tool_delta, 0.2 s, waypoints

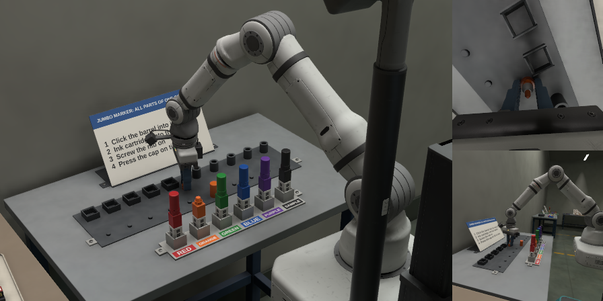R -116 1017 1612, 0 100 0, -24 0 97, 23. Base. Camera 1036, 0 49 87, 100 1 0

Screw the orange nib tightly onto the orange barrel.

R500494473500500493494
